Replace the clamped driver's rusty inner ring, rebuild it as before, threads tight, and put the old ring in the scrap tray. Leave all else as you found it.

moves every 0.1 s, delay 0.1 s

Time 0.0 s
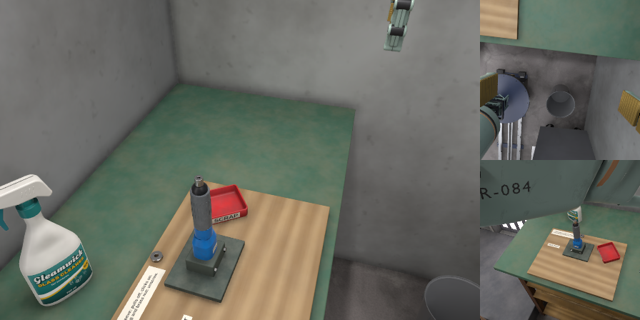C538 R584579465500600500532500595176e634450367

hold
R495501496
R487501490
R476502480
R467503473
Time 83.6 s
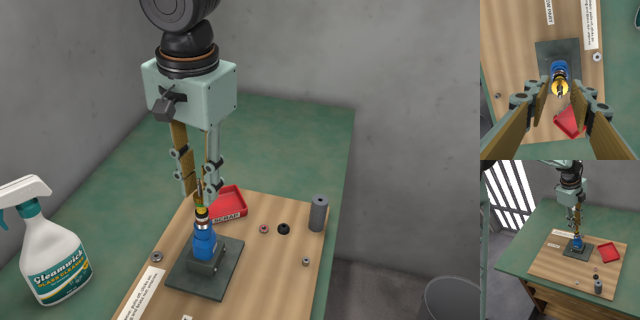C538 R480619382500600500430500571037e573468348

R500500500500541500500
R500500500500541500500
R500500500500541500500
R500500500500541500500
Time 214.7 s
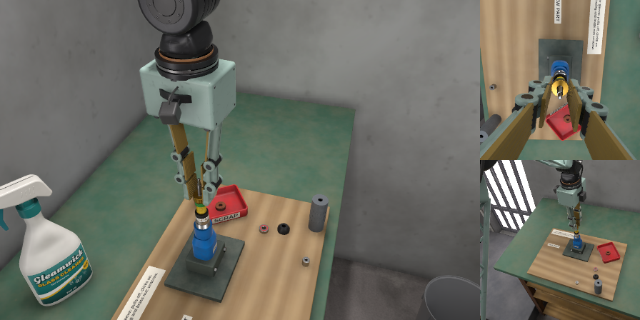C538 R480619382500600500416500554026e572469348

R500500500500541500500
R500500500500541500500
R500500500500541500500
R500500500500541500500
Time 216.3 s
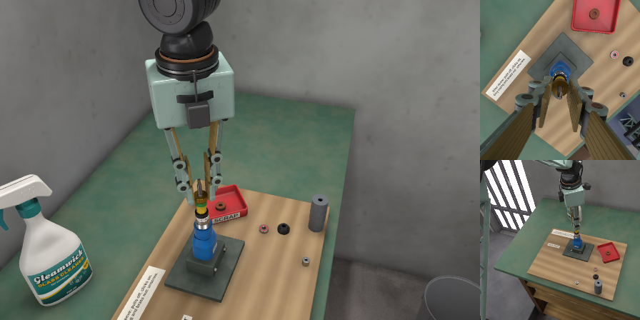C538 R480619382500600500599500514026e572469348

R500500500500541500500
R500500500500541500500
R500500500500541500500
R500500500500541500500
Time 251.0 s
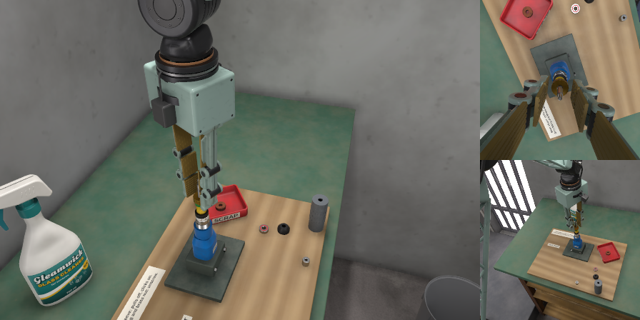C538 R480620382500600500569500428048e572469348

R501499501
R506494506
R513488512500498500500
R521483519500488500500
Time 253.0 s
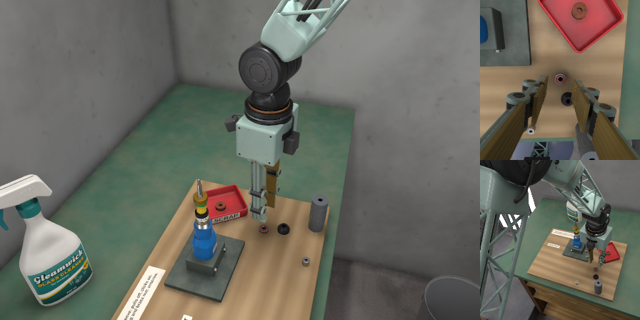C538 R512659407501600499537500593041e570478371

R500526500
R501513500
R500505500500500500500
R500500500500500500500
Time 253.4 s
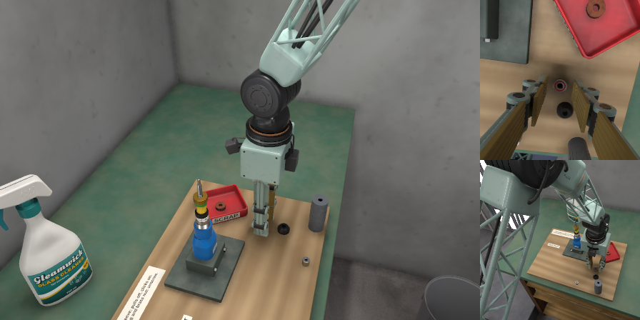C538 R513666407500600500531500595041e566482374

hold
hold
R500503500
R500506500
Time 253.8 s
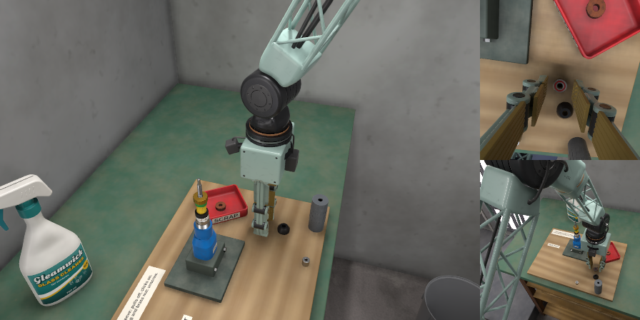C538 R512666407500600500532500595041e566482374

R500507500
R500505500
R500503500
R500502500
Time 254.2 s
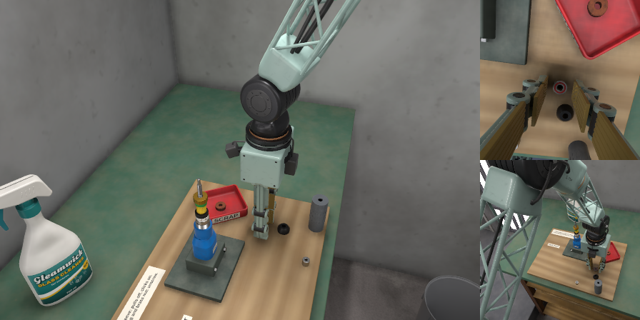C538 R513669407500600500532500595041e565483375

hold
R500500500500500500460
hold
hold
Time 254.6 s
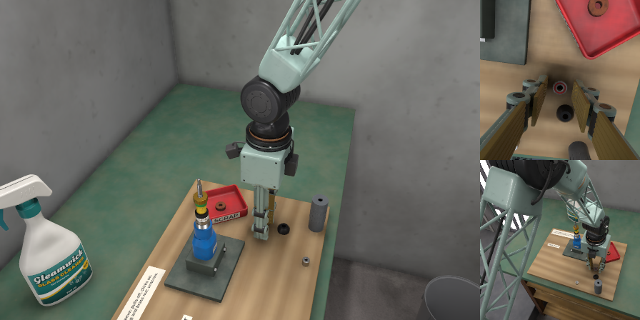C538 R513669407500600500532500595025e565483375

hold
hold
hold
hold
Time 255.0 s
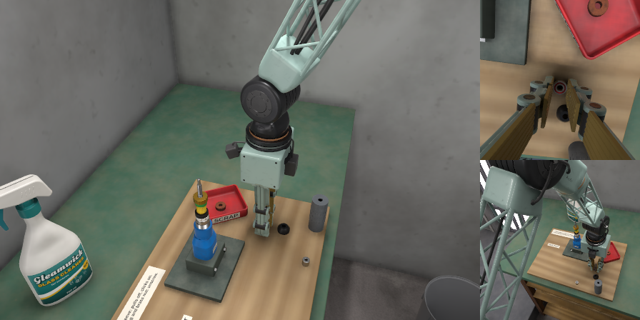C538 R513669407500600500532500595022e565483375

hold
R500496500
R500486500
R499472499
R499457498
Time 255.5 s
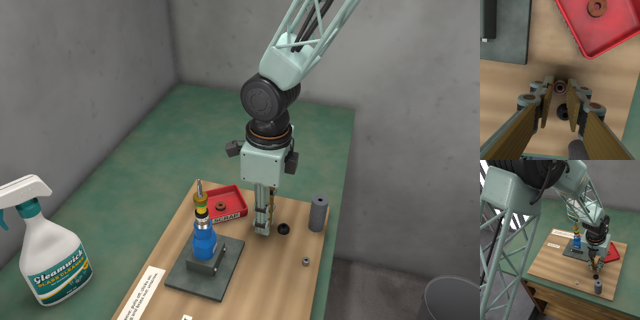C538 R512663407499600500532500595021e568480373

R497448498
R495444496
R492445494
R490445492
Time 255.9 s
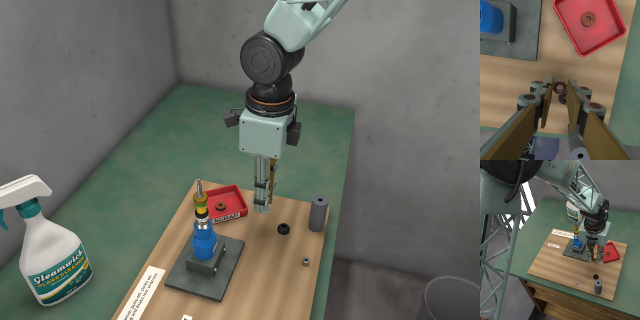C538 R511644405499600500532500595021e580469364

R487447490
R482449487
R478451483
R474454479
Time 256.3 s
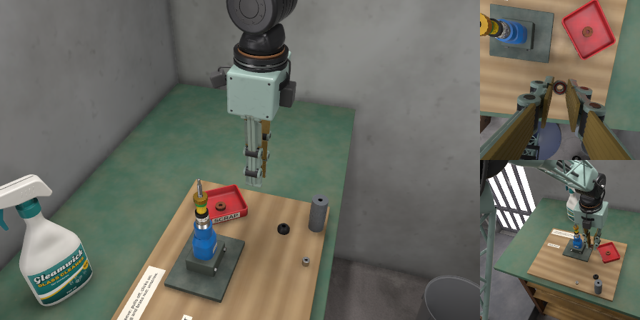C538 R503618400500600501532500595021e587462355

R470459476
R465467472
R462476471
R462487471
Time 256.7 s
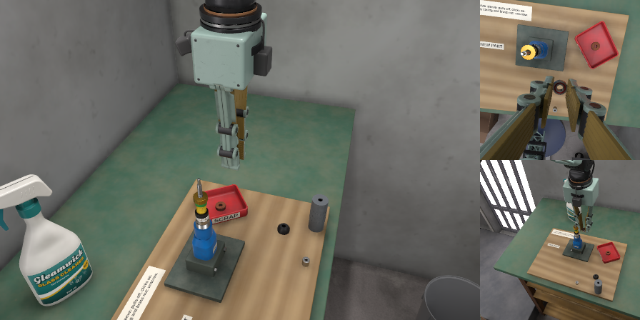C538 R492604390500600501532499595021e584461348

R468498475
R480508484
R491511493
R498508499
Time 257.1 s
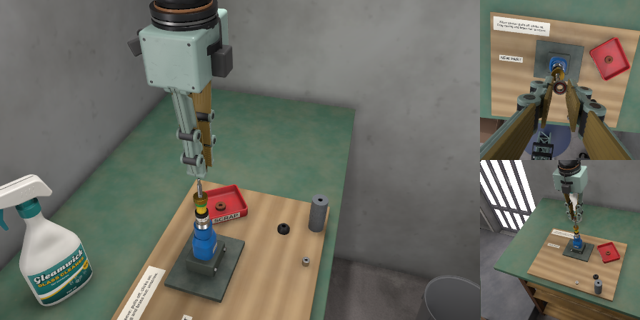C538 R480605382501600501532499595021e578465346

hold
hold
hold
R499501500
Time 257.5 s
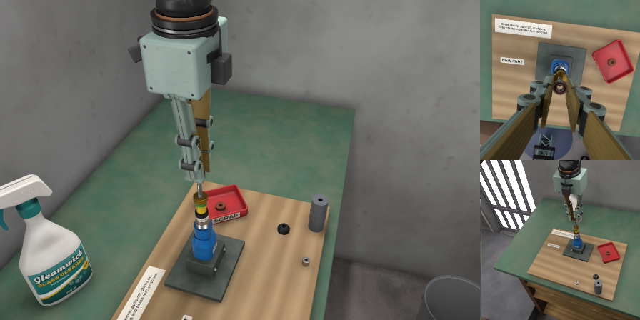C538 R480605382500600500532500595021e578464346

R499503500
R500505500
R500506500
R500505500
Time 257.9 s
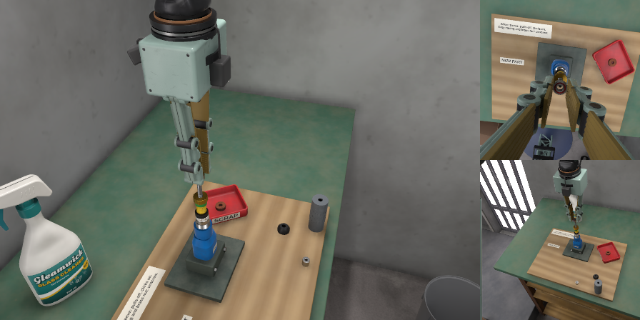C538 R480607382500600500532500595021e577465347

R500505500
R500506500
R500507500
R500506500
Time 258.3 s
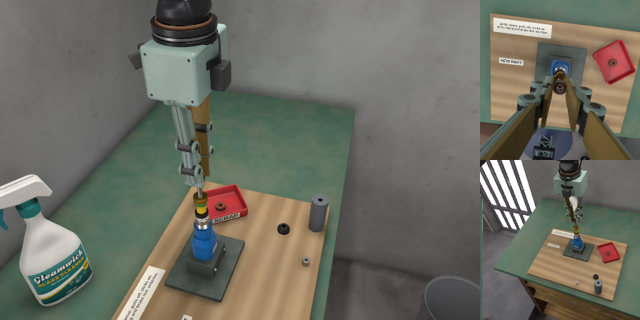C538 R480608382500600500532500595021e577466347

R500504500
hold
hold
R500509500
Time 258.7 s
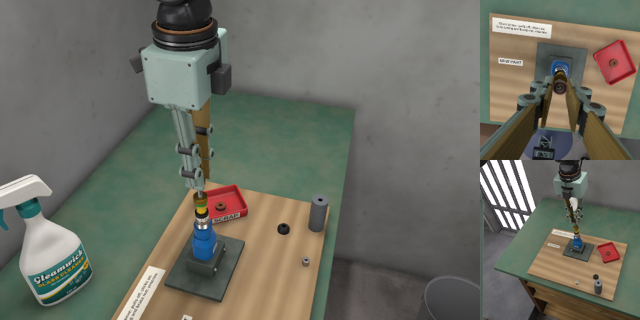C538 R480609382500600500532500595021e576466347

R500516500
R500520500
R500518500
R500514500
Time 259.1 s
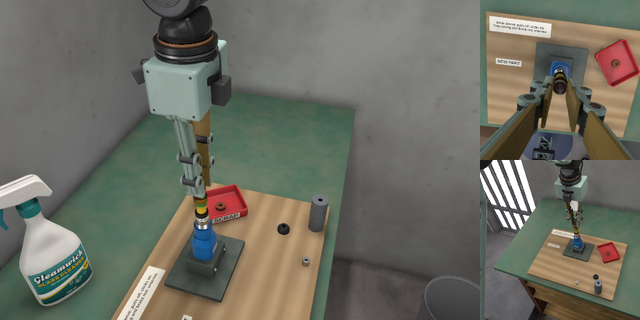C538 R480615382500600500532500595021e574468348

R500509500
R500505500
R500503500
R500502500
R500501500
R500500500
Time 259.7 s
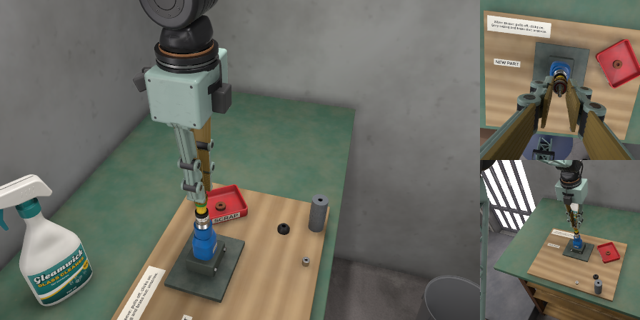C538 R480617382500600500532500595021e573468348

R500499500
hold
hold
R500499500500500500527
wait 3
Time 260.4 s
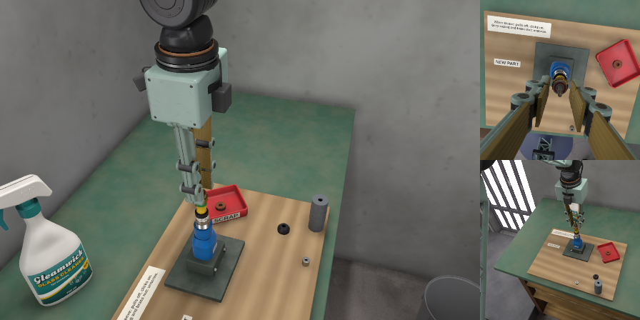C538 R480617382500600500532500595049e573468348

hold
hold
R506499499
R516499497
R531499498
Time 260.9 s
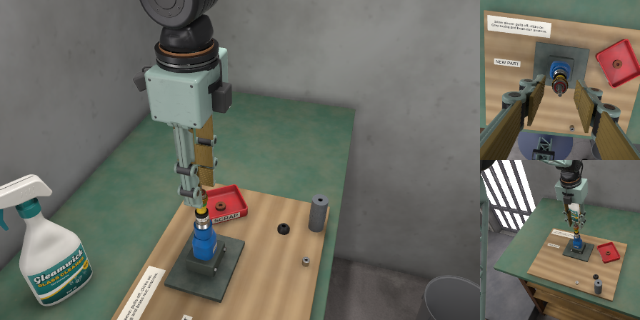C538 R482617382500600500532500595049e575466347

R544502503
R551506511500501500506
R552509517
R551513521
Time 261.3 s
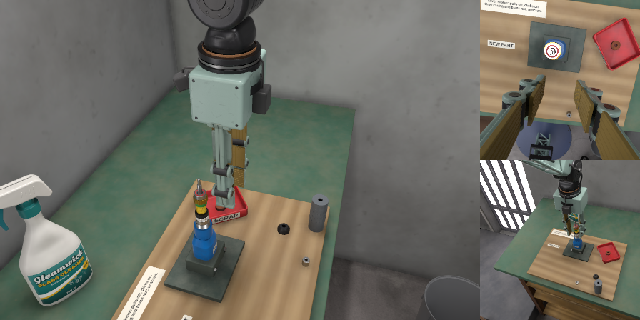C538 R500618384498600500532500595049e588460348

R550515524
R548517526
R546519528
R545521529
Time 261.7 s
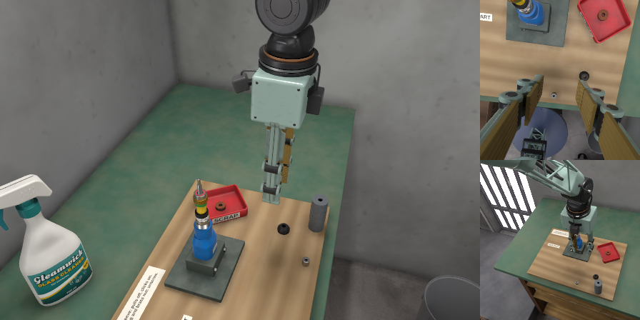C538 R521625394498600499532501595055e596457354

R543524529
R539528528
R535532526
R526531520
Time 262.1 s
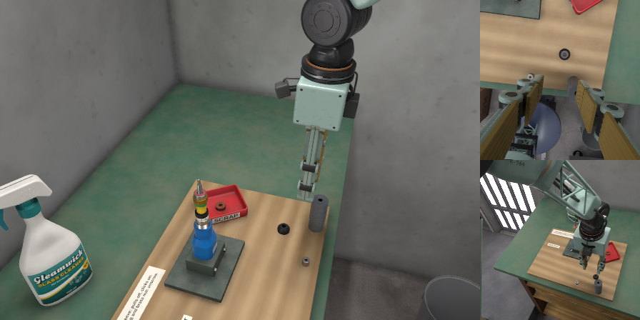C538 R538636405498600499532502595055e598459364

R514527511
R504519504
hold
R500502500
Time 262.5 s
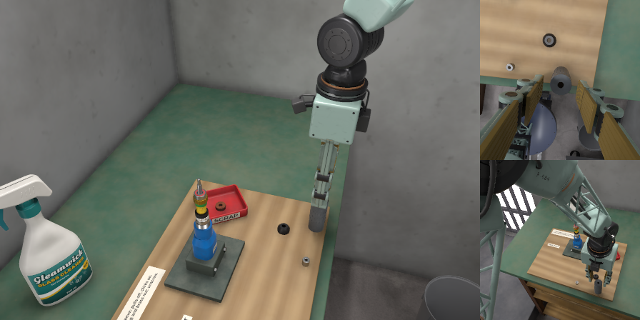C538 R544646409499600499532501595055e595462369

hold
hold
R499509500
R499518500
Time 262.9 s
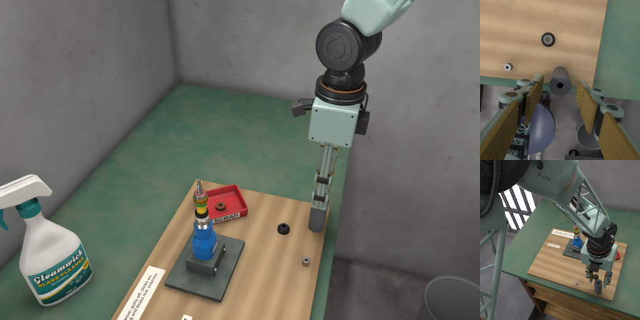C538 R544646409500600500532500595055e594463369

R499522501
R501518500
R501513500
R500511500
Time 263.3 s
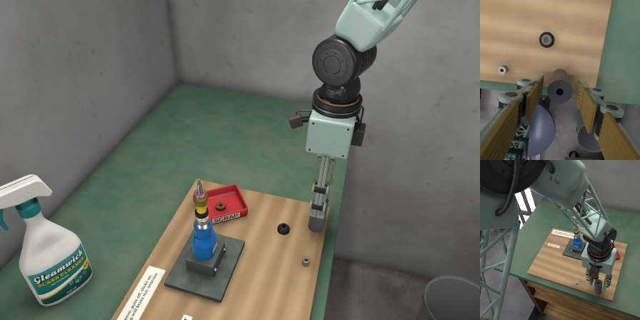C538 R544654409500600500532500595055e589467373

R500509500
R500507499
R500504500
R500502500500500500460
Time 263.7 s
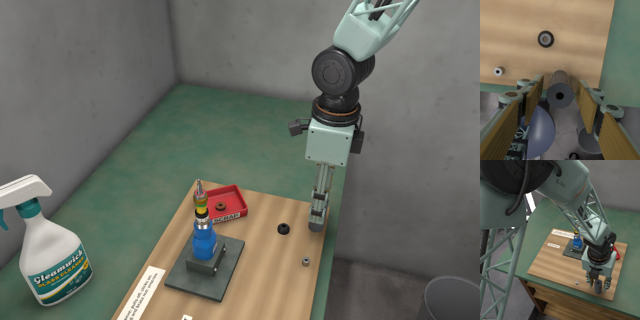C538 R544657409500600500532500595055e587469375

R500501500500500500460
R500500500500500500460
R500500500500500500460
R500500500500500500464
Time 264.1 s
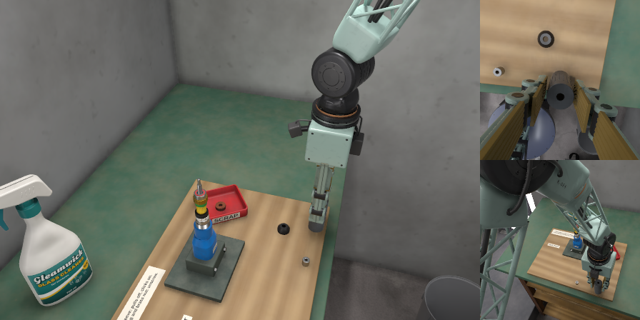C538 R544658409500600500532500595036e587469375

hold
hold
hold
R500498500
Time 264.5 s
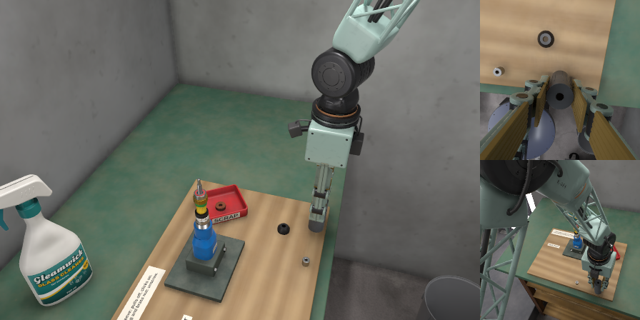C538 R544658409500600500532500595035e587469375

R500489500
R500477500500497500500
R498462499500485500500
R495452498500472500500
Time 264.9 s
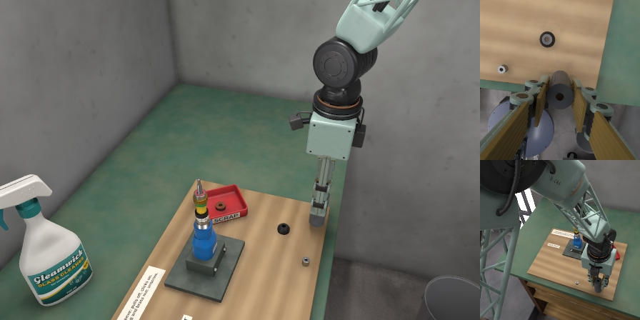C538 R544649409499600500524500597035e593464370

R492447496500464499500
R488447495500461499500
R484450493499459499500
R480451492499459499500
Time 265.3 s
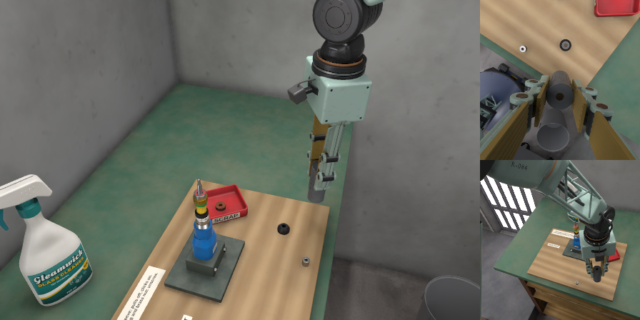C538 R539627407500600501469499595035e603455359

R475454490499459500500
R471456487499459500500
R467460486499459500500
R463463484499460500500
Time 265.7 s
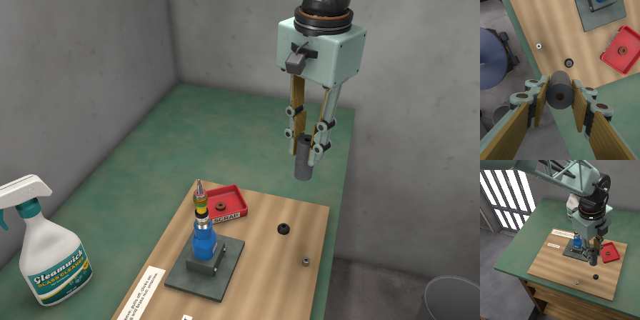C538 R528608402500600500421500561035e607452351

R460468483499460500500
R457472482499459500500
R455476481499459501500
R453480480499459501500
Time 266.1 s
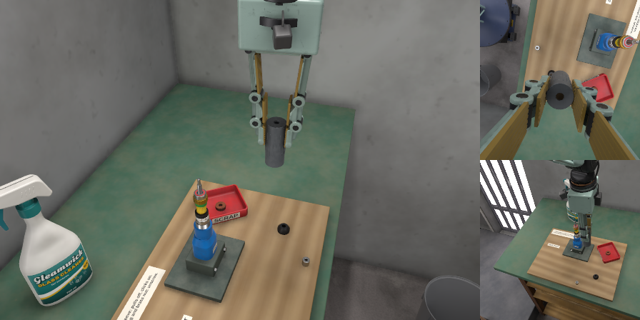C538 R510595395501600500400501507035e601453347

R452485478499459501500
R450491478499459501500
R450497479499459501500
R454503480499460502500
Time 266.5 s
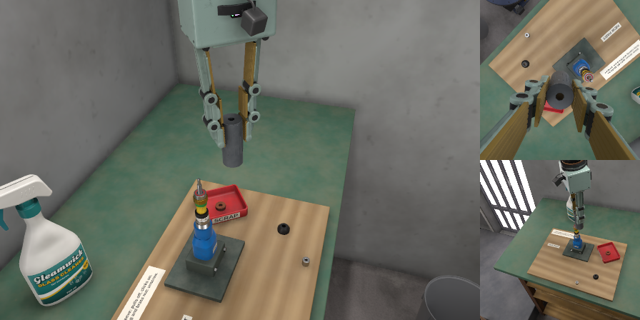C538 R490590386502600501414502449035e589458345

R466510485499460502500
R480513491499462502500
R492510497499475502500
hold
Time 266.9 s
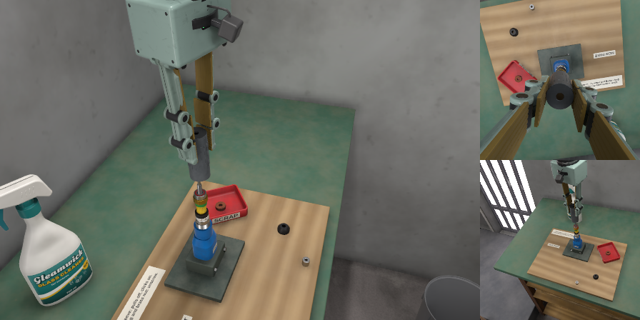C538 R480594382501600500449501414035e581462345

hold
R500500500
R499502500
R499508500
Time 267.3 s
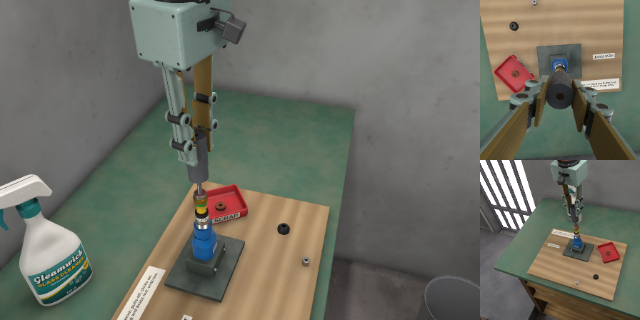C538 R480594382500600500450500414035e582462345

R499517500
R500527500
R500533500
R500537500
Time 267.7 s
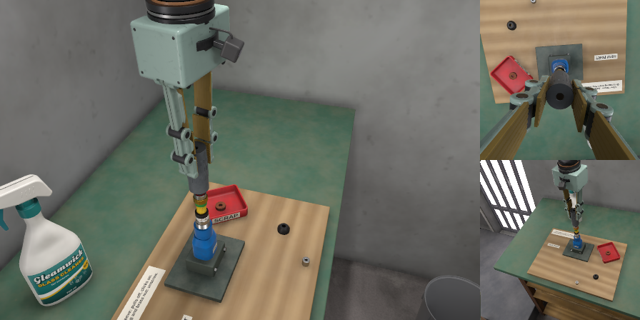C538 R480606382501600500450500414035e578465346

R500536500
R500531500
R500524500
R500512500
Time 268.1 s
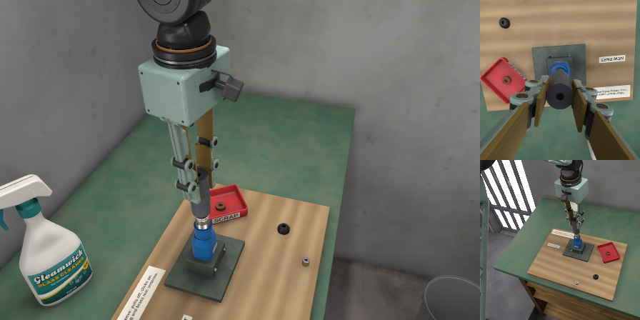C538 R480618382501600500450500414035e572469348

hold
hold
R500500500
R500501500
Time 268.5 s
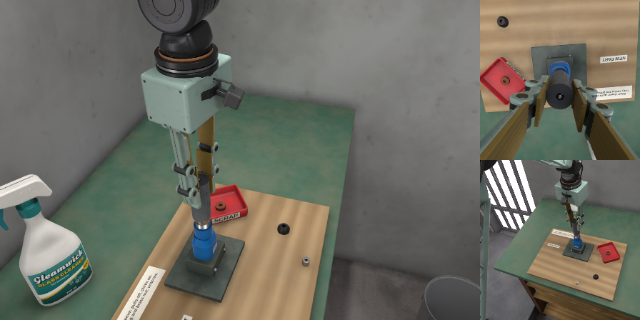C538 R480619382500600500450500414035e572469348

R500503500
R500504500
R500505500
R500505500
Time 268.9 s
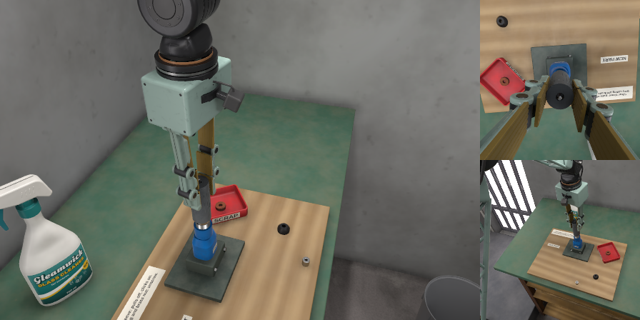C538 R480620382500600500450500414035e572469348

R500506500
R500506500
R500506500
R500505500
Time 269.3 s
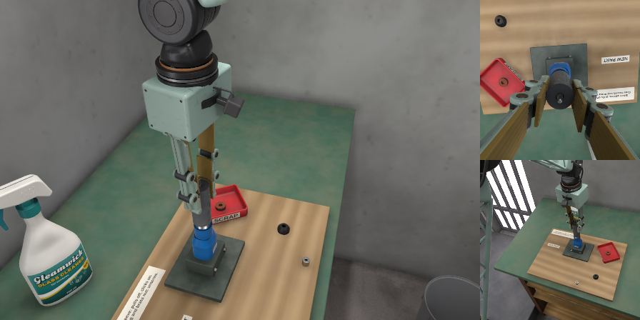C538 R480623382500600500450500414035e570470349

R500505500
R500505500
R500500500
hold
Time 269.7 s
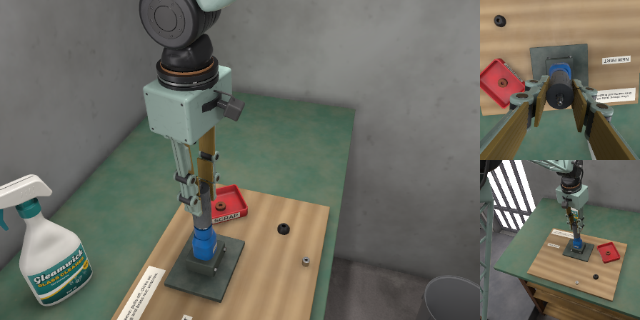C538 R480623382500600500450500414035e570470349

hold
hold
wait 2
R499500500
R499501500500503500500
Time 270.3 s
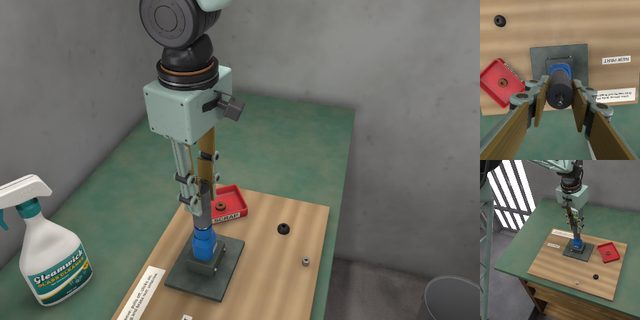C538 R480624382500600500450500414035e570470349

R499501500500517500500
R499501500500532500500
R499501500500540500500
R499501500500541500500
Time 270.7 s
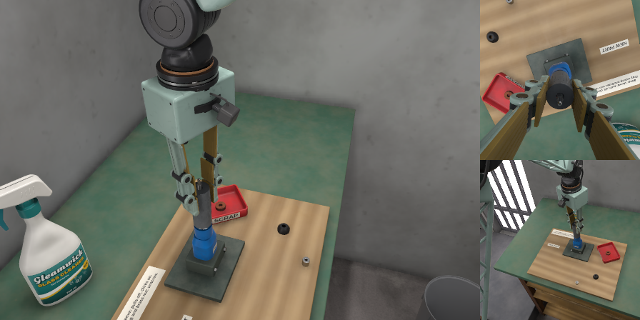C538 R480624382500600500421500439035e570470349

R499501500500542500500
R499501500500542500500
R499501500500542500500
R499501500500542500500
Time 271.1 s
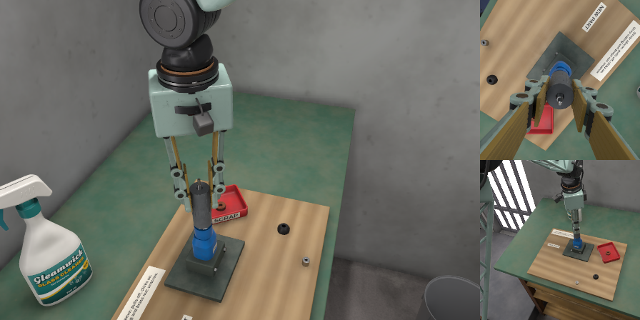C538 R480624382500600500400500495035e570470349

R499501500500542500500
R499501500500541500500
R499501500500542500500
R499501500500542500500
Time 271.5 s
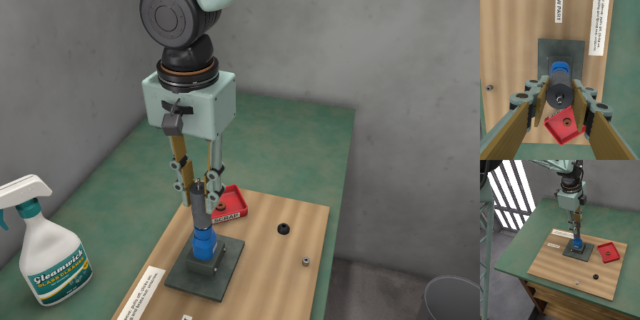C538 R480624382500600500415500553035e570470349

R499501500500542500500
R499501500500542500500
R499501500500542500500
R499501500500541500500
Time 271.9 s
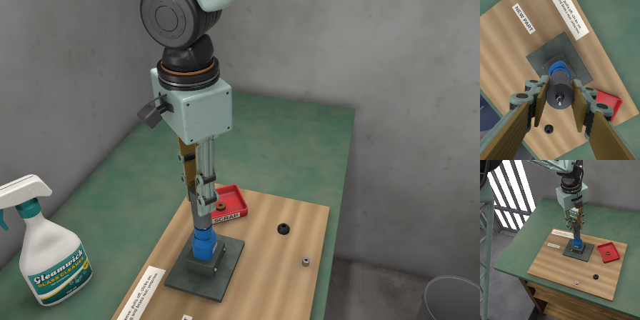C538 R480624382500600500461500592035e570470349

R499501500500541500500
R499501500500542500500
R499501500500542500500
R499501500500542500500
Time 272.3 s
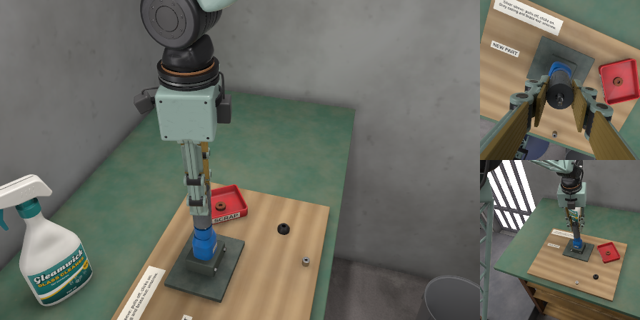C538 R480624382500600500520500598035e570470349

R499501500500542500500
R499501500500542500500
R499501500500541500500
R499501500500541500500
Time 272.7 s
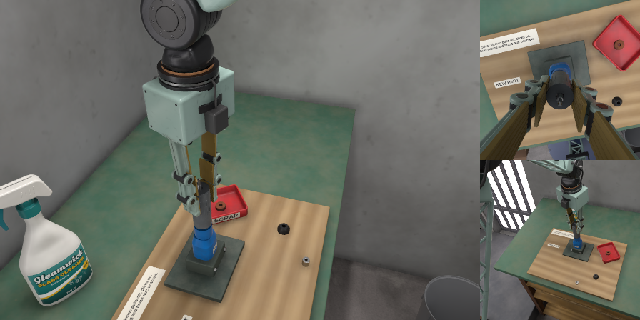C538 R480624382500600500573500569035e570470349

R499501500500542500500
R499501500500542500500
R499501500500542500500
R499501500500542500500
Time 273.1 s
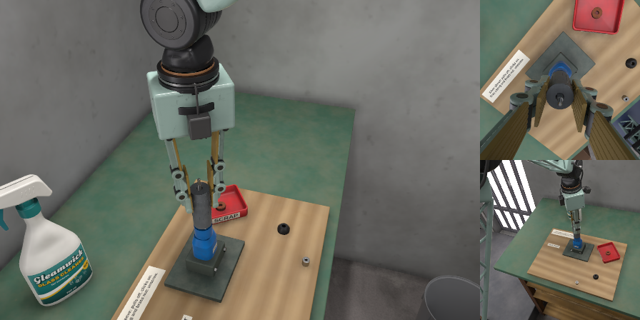C538 R480624382500600500599500515035e570470349

R499501500500542500500
R499501500500541500500
R499501500500541500500
R499501500500542500500
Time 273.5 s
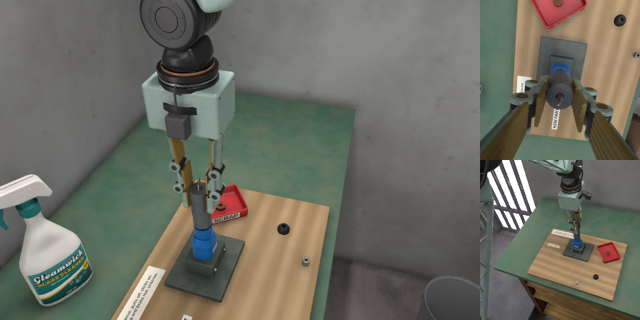C538 R480624382500600500590500456035e570470349

R499501500500542500500
R499501500500542500500
R499501500500542500500
R499501500500542500500
